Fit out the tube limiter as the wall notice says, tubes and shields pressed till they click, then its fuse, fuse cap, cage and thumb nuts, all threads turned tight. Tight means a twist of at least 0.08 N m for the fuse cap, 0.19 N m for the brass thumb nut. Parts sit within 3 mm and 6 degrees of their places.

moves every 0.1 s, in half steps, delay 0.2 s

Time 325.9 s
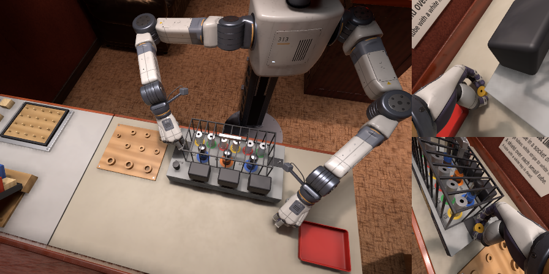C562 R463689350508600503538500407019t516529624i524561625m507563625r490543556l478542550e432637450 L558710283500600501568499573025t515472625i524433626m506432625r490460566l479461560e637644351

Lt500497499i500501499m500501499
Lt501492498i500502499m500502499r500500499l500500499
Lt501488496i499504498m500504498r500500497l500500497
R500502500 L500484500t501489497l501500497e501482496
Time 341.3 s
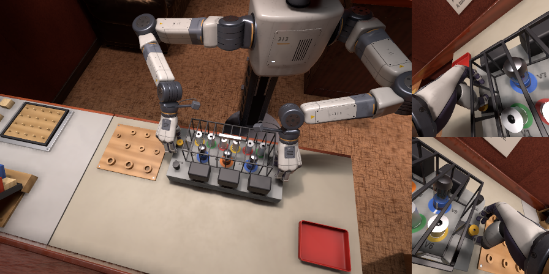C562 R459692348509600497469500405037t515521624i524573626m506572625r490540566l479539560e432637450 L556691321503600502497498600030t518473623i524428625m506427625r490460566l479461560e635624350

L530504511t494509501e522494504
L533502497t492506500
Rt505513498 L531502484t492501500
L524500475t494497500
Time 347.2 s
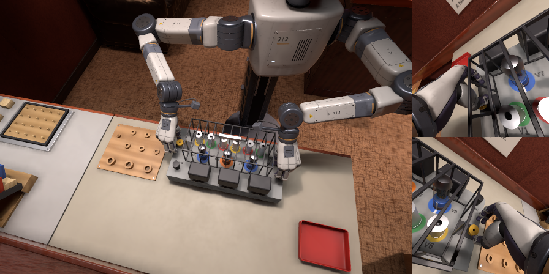C562 R459692348509600497469500405037t515521625i524573626m506572625r490540566l479539560e432637450 L556692322503600502497498600032t519474624i524428625m506427625r490460566l479461560e636623350

L532502493t492504500
L529502485t492500499
Lt494496499
L508502490t497493499
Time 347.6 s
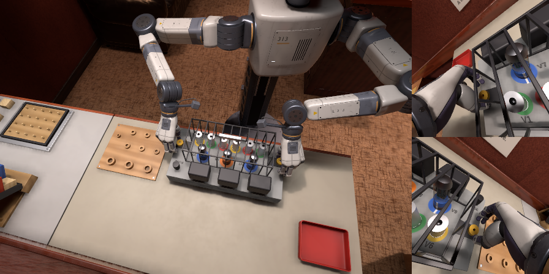C562 R459692348509600497469500405036t515521625i524573626m506572625r490540566l479539560e432637450 L561692324503600502497498600044t515487625i524428625m506427625r490460566l479461560e641623350

Lt500493500
Lt502493500
Rt506513497 Lt503493500
Lt504492499
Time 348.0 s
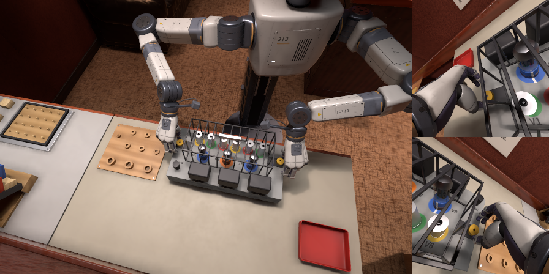C562 R459692348509600497469500405036t515521625i524573626m506572625r490540566l479539560e432637450 L563692323504600502497498600040t510483624i524428625m506427625r490460566l479461560e642623351

Lt505492499
Lt506492499
Lt507492499
Lt507491499
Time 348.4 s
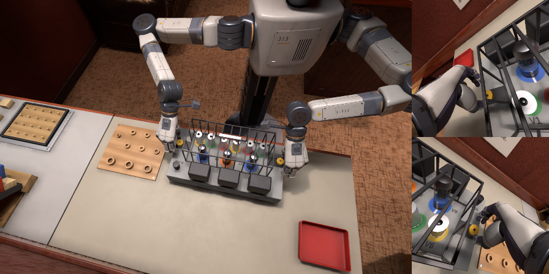C562 R459692348509600497469500405036t515521624i524573626m506572625r490540566l479539560e432637450 L563692323504600502497498600039t511482624i524428625m506427625r490460566l479461560e642623351

R503500491 L499500491t508491499
R509500488 L498500487t508490499
R513500488t506512498 L501500481t508490499
R517500489 L499500480t509489499
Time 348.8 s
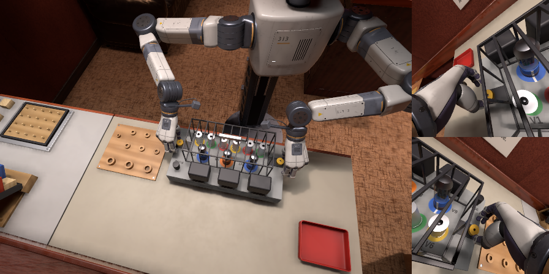C562 R459692348509600497469500405036t514522624i524573626m506572625r490540566l479539560e432637449 L563692322504600502497498600038t512481624i524428625m506427625r490460566l479461560e642623351

R516500487 L499500480
R513500483t508513498 L494502483t510491499
R509500482 L489502483
R504500482 L486502486t508498500
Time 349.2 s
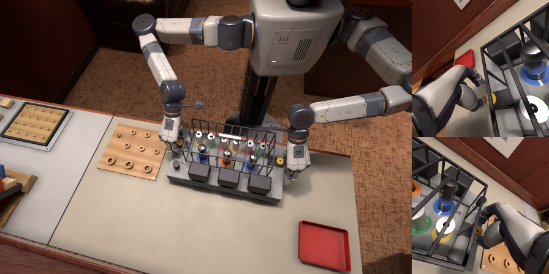C562 R462692347509600497469500405037t519520625i524573626m506572625r490540566l479539560e431637447 L564692319504600502497498600030t515473624i524428625m506427625r490460566l479461560e642623351

R502500484t499511498 L486502491t505502501
R499500485t496507498 L485502495t503504501
R497500484t494504499 L486502497t500506501
R495500485t493501500 L486500497t498507501
